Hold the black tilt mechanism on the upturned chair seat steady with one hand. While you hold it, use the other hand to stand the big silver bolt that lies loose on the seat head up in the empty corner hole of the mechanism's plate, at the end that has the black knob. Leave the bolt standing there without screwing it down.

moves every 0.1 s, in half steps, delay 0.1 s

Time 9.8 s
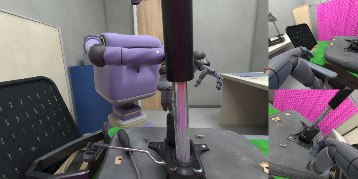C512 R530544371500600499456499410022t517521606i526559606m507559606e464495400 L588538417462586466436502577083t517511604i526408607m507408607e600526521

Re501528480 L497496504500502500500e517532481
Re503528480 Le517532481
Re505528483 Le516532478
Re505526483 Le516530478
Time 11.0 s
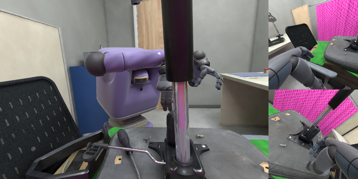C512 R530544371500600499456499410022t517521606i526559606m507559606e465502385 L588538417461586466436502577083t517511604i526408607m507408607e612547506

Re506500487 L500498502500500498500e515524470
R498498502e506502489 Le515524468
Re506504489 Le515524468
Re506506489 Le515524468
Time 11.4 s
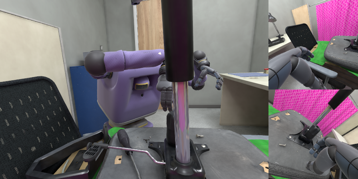C512 R530544371500600499456499410022t517521606i526559606m507559606e465502383 L588538417462586466436502577083t517511604i526408607m507408607e615552499

Re506506491 L497498504e513522470
R500498502e505504493 Le510518475
Re505504495 Le507514481
Re505504497 Le507512483
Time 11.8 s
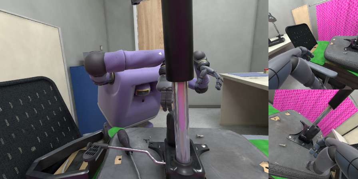C512 R530544371500600499456499410022t517521606i526559606m507559606e466503381 L588538417462586466436502577083t517511604i526408607m507408607e617555495

Re505504497 Le507512485
L500500500
R500500502e504504499 Le503508492
L498500502
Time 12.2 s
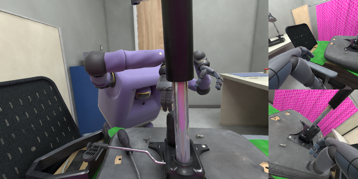C512 R530545371500600499456499410022t517521606i526559606m507559606e466503381 L588538417462586466436502577083t517511604i526408607m507408607e618557492

hold
hold
R498498502
hold
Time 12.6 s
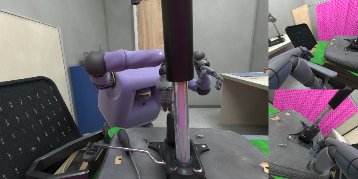C512 R530545371500600499456499410022t517521606i526559606m507559606e466503381 L588538417462586466436502577083t517511604i526408607m507408607e619558491

hold
hold
R518508487502498500500e515494505
R539518470502496500500e530482513
R549522460500494500500e542482517
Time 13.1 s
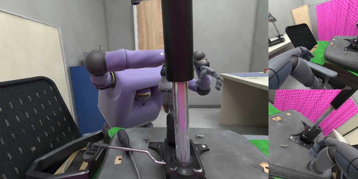C512 R533546369500600500457500410022t517521606i526559606m507559606e467502381 L588538417462586466436502577083t517511604i526408607m507408607e619558491

R549522460498494500500e546488518
R545530463498496500500e544502513
R537528470e541518507
R528526476
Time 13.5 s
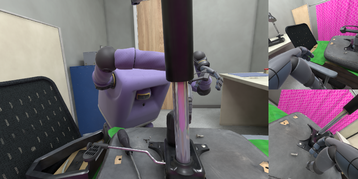C512 R543552360499600500460500408022t517521606i526559606m507559606e475499384 L588538417462586466436502577083t517511604i526408607m507408607e619558490

R521522483
R512512492
R504504499500498500500
hold
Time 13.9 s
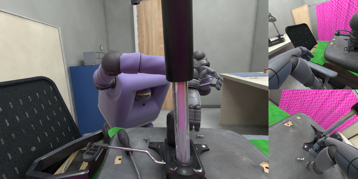C512 R547556357500600500460500408022t517521606i526559606m507559606e480503385 L588538417462586466436502577083t517511604i526408607m507408607e619558490

hold
hold
R507510497500502500500
R515522492
R513530494500502500500
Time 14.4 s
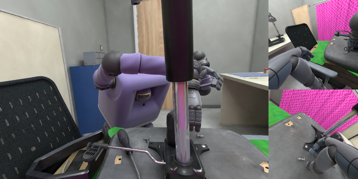C512 R548558356499600500460500408022t517521606i526559606m507559606e483505385 L588538417462586466436502577083t517511604i526408607m507408607e619558490

R507532497
R502526500 L498496502
R500518502
R498510502
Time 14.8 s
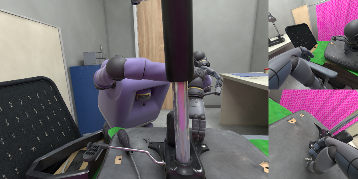C512 R550564355499600500459500409022t517521606i526559606m507559606e484508385 L588538417462586466436502577083t517511604i526408607m507408607e619558490

hold
hold
hold
R498502502t501506500i500496500m500496500
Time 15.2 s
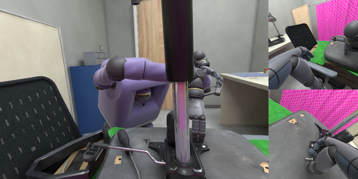C512 R550564355500600500459500409022t516521606i526559606m507559606e484508385 L588538417462586466436502577083t517511604i526408607m507408607e619558490

R498498502
R496498501i500496500m500496500
R496498501t500506500i500496500m500496500
Rt500505500i500496500m500496500
